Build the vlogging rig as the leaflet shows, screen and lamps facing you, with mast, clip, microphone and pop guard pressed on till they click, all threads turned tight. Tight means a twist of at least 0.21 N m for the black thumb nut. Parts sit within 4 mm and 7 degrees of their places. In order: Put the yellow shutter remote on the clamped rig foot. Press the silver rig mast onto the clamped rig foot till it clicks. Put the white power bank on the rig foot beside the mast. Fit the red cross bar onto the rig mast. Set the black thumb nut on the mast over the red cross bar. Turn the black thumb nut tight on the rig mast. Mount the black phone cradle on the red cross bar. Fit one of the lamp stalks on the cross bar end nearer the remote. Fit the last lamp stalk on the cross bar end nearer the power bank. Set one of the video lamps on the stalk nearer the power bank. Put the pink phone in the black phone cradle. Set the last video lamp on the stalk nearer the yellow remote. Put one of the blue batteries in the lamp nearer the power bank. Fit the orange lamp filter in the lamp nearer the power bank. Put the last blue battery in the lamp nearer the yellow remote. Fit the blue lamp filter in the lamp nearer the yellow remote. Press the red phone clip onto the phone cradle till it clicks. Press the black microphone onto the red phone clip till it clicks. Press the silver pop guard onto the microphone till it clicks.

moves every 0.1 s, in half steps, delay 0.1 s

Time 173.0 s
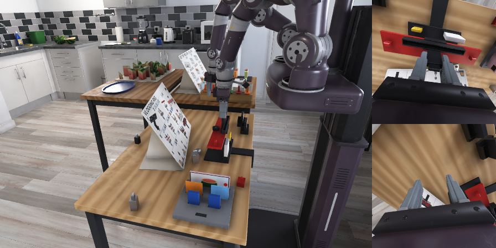C526 R536610563500600499578499438052e555486553 L539607492501600498474499403031e561490464

hold
L502498499
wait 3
L502498499500500500525
hold
hold
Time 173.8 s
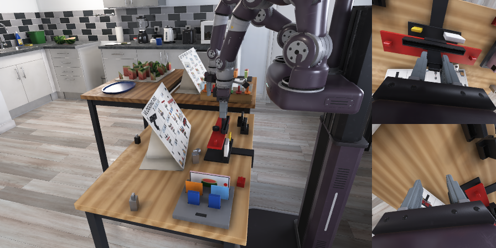C526 R536610563500600499578499438052e555486553 L539607492501600498474499403033e561490464

hold
R499498493500498500500 L500494497
R496500480500496500500 L500482497501500502500
R491502461498490501500 L500462497
R483504433497484503500 L499436496
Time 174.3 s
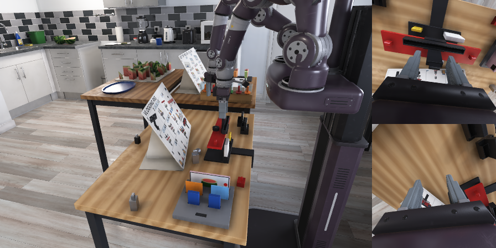C526 R535610562500600499579499439052e554486552 L539605492500600499474499403056e562489463

R474508407495476504500 L490426485500498500500
R469510388494472505500 L471440465501496502500
R466512378493470504500 L450468440500496503500
R464510376493468504500 L430498423499494506500
R463510375493466504500 L418520412499492506497
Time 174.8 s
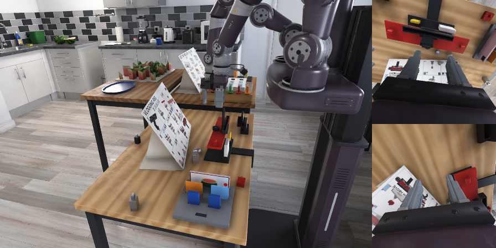C526 R529613538498600495590499457052e547488537 L533591485499600500476500403056e564479454

R462510373490468503500 L416532409501492507500
R463510375490468503500 L417538407499494508500
R465510373490468503500 L417540407499494508500
R465510373491468502500 L417538407499492508500
R466510375490468501500 L417538407499492508500
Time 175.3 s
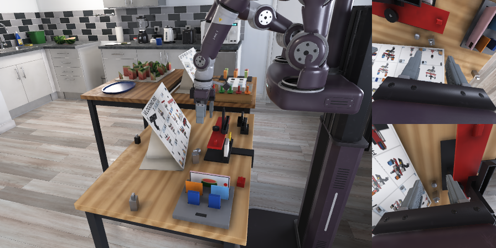C526 R519616506498599488599500485052e542493515 L511599463495600501482500402053e550485446

R466510375490466501500 L417538407499494508500
R467510376490468501500 L417538410499494508500
R470518389490472501500 L417538410498492510500
R477538413493478501500 L416538409498492510500
R487550443496484501500 L417538410499492508500
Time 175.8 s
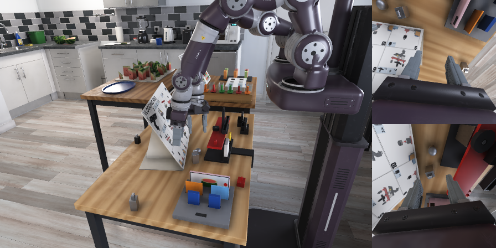C526 R510620474503598481599499514052e541504496 L488610439489599502488501401053e536496434

R494546471496492501500 L418540412498492507500
R498532491 L418538412498494507500
L417538410499494508500
R501504502 L420538410499492508500
L426540418499492508500
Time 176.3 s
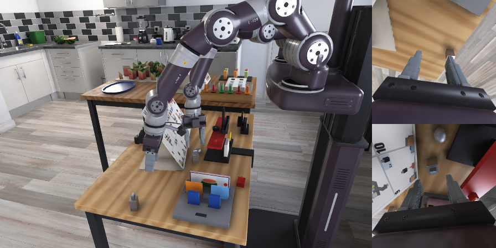C526 R507630466505598479598500521052e540515492 L465620417484599502494501400053e524513421

L442538437
L465534461498496504500
L486526483498498504500
L496512495
hold
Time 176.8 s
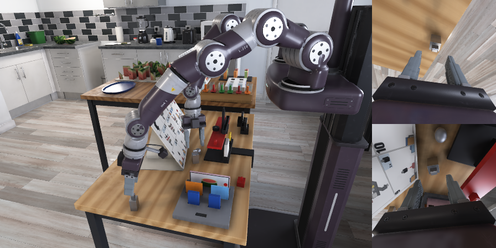C526 R507630466504598479598500521052e540515492 L452630403480598501498501400053e518530413

L503498500
hold
hold
hold
R504498505 L504498505
L504496505
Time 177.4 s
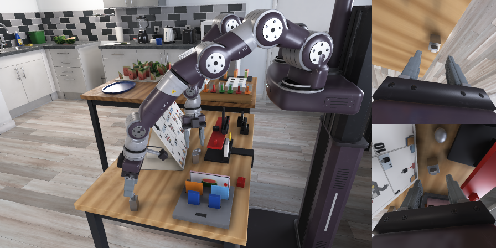C526 R507630466504598479598500521052e540515492 L452630402479598501498500400053e518531413

hold
hold
hold
R503514503 L501514502
R504534505 L501534502
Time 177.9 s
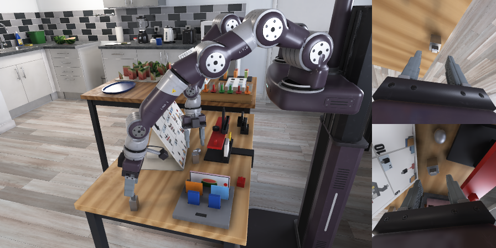C526 R507631467504598479598500521052e540515492 L452630403479598501498500400053e518530413

R503554503 L501554502
R500564503 L501562502
R503554503e496540498 L503552500e506564501
R504536502 L503534500
R503518500 L503514500
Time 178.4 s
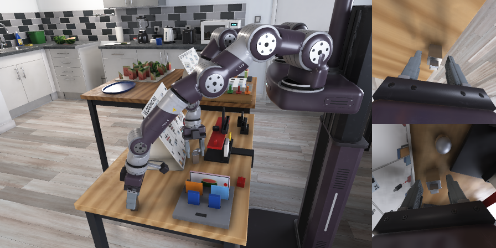C526 R507644467505598479598500521052e538527492 L452644403480598501498501400053e518544413

L504504502
hold
R501498502500500500460 L501496502500498500460
R501498502500500500460 L501498502500498500460
R503498503500500500460 L501498502500500500460
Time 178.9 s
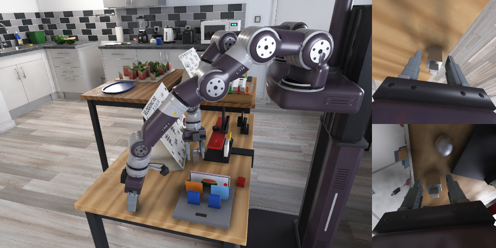C526 R507646467505598479598500521038e538530492 L452646403480598501499501400053e518547413

R504496502500500500473
hold
L504496502500500503460
L507498502500500500490
R501498502 L503498500500500500490
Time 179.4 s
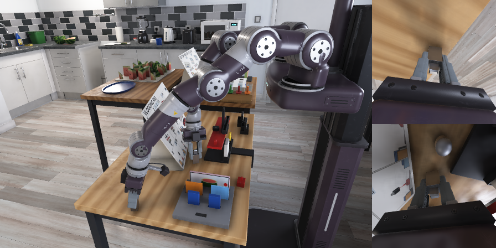C526 R508646467505598479598500521027e538530492 L452646403479598501499500400027e518547413

L501498502500500500490
hold
hold
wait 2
R501482502
R503462503500502500500
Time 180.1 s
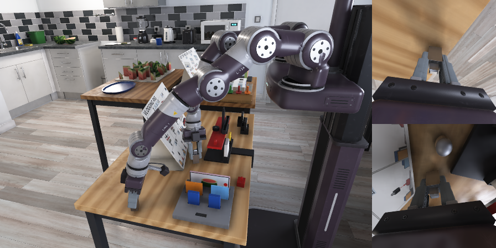C526 R508646467505598479598499521027e538530492 L452646403479598501499500400027e518547413

R503436516500512500500
R504418533500526500500
R502420561499554498500
R504434586499582498500
R510450599500598497500
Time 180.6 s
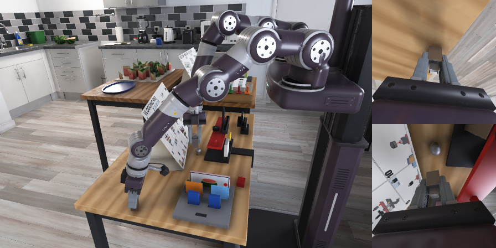C526 R507629476498598478600500492027e539512496 L452646403479598501499501400027e518547413

R517460601502600499500
R527470589503592497500
R538474577502580496500
R548476570502574496500e526466531
R568472576505584491500
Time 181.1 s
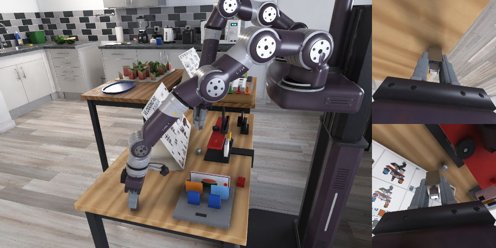C526 R513619498485598486563499422027e542497509 L452646403479598501499501400027e518547413

R592470582507596486500
R608468582509600482500
R610470572507592484500
R586476556505564496500
R563486541503536510500
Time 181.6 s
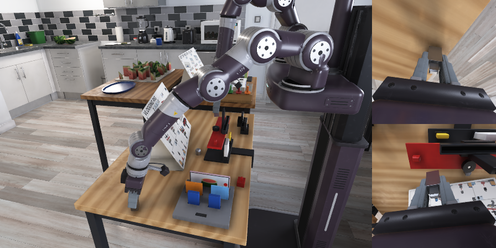C526 R536611517491600502487501401027e556487516 L452646403479598501499501400027e518547413

R546496530502520514500
R532508520502512514500
R519516513501504510500
hold
hold
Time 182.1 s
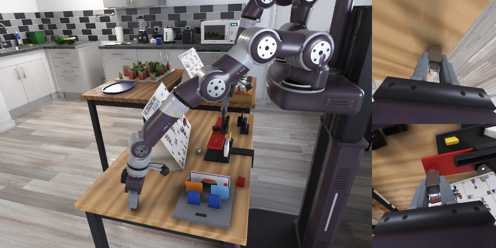C526 R545612523480598505474500403027e580490520 L452646403479598501499501400027e518547413

hold
R503500500
hold
hold
hold
R503502503
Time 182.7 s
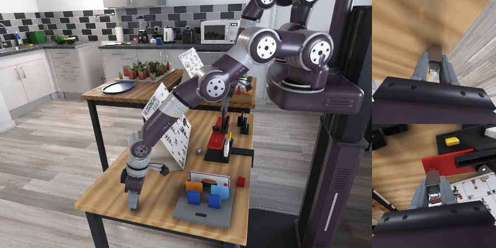C526 R545613523480598505474500403027e580491520 L452646403479598501499501400027e518547413

R503506503500500503500
R503508503
R501508502
R501508502
R503510500
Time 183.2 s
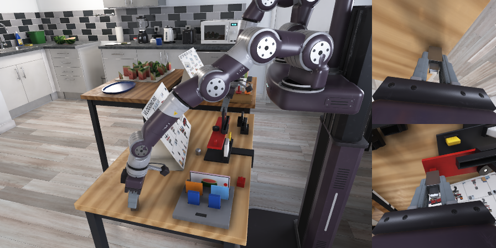C526 R544614523479598505474500403027e581493520 L452646403479598501499501400027e518547413

R503510500
R503510500
R503510500
R503510500
R501508502
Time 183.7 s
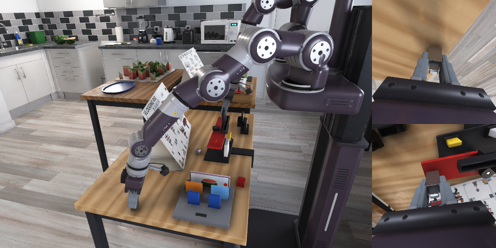C526 R544617523480598505474500403027e581496520 L452646403479598501499501400027e518547413

R503510503
R504510502
R503508500501500502500e485506497
hold
R501502502e498504501
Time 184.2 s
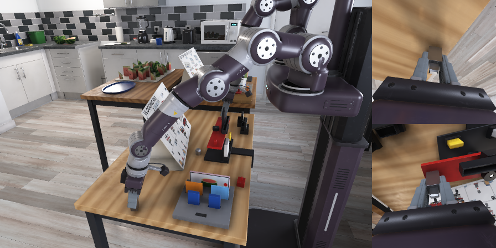C526 R545619523479598506474500403027e580498520 L452646403479598501499500400027e518547413

L501500502
hold
hold
hold
hold
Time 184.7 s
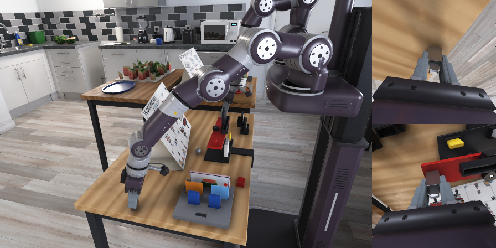C526 R545620523480598505474500403027e580498520 L452646403479598501499501400027e518547413

R503498500500500500525
hold
hold
R501500502
R501494502 L503492500
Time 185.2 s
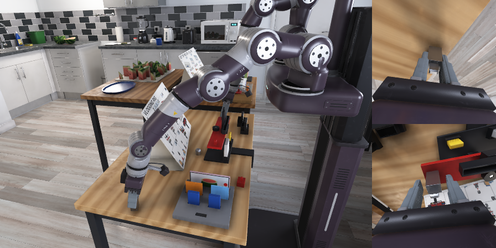C526 R545620523480598506474500403052e580498520 L452646403479598501499501400027e518547413

R503480500 L503478500
R504456502 L507458505
R505428503499500498500 L521434516500502500500
R511420504499496493500 L537422529500504500500
R522444508499490483500 L549436540499504498500
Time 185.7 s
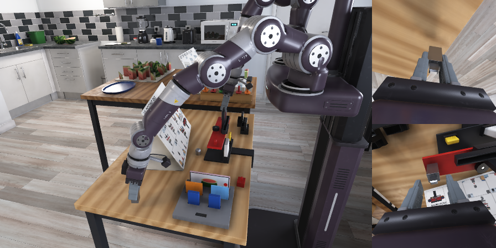C526 R545609523480598505474500403052e580489520 L454636405478598501498500400027e519537414

R527472511498484476500 L556456545500504497500
R532488513495476473500 L558466548500506497500
R544506515490448472500 L571468560502508499500
R555520516484426474500 L583470569502508499500
R541518512487444485500 L564478548
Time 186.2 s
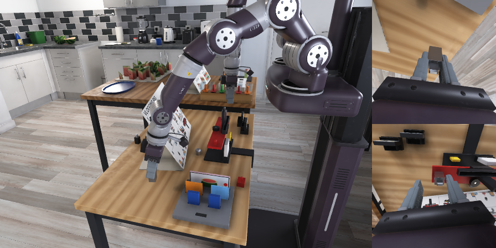C526 R553604526502600497504497400052e562476525 L470625418478598502492500400027e526517420

R518508506495478494500 L528490521
R504500499 L507500502500502497500
L499500498500502500500
hold
hold
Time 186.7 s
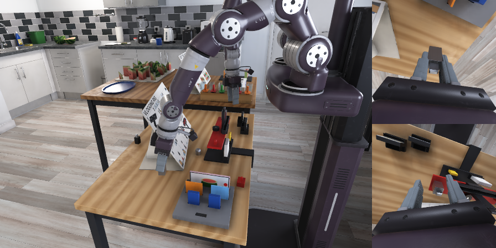C526 R557605527508600494521492403052e556478530 L475624422479598502490500400027e529511423

hold
hold
R514506504495482497486 L520492515500502500500
R537520513487444487500e480526532 L556482545500506500500
R556532521479414484500 L587472570500508500500
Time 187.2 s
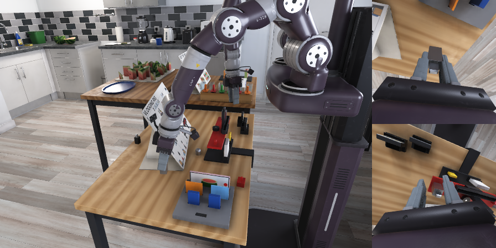C526 R558606527510599492530489405038e556479531 L478623424479598503489500401027e530510424

R567536527474398485500 L600468583500510500500
R566538529479398494500 L602470584500510497500
R556540526486402512500 L602472582500510497500
R546548524496420527500 L601472580500510497500
R539564522509452539500 L602470582502510499500
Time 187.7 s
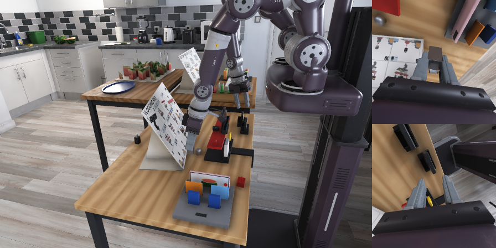C526 R572616534522597490589476461038e553490541 L503615444479598503481499402027e542496435

R534570516513478541500e581566497 L599472581500510497500e596482534
R528570508511490532500e504574520 L594480578499508498500e594494528
R512542493503498516500e471552519 L573492562499506498500e552494525
R502516499 L542510538502504496500e512498521
Re497504500 L520518517e497508513
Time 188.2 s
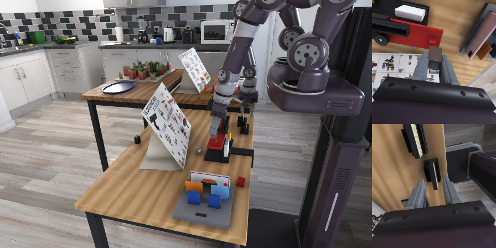C526 R577629537500600499597500474038e565503542 L525610461479598504474498403027e563492443

Le495504507
hold
hold
hold
hold
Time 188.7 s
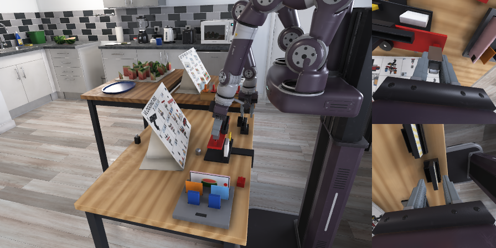C526 R577629537500600500597500474038e565503542 L527612462480598505474499403027e563493444

hold
R500500497 L499500498
hold
hold
hold
hold
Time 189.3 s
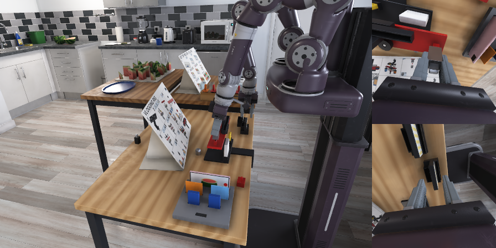C526 R577629536500600499597499474038e564504542 L526612462480598505474499403027e562493445

L499500496501502502500
L498500494
L499504496498502501500
L499508498
L502510499
L502508499
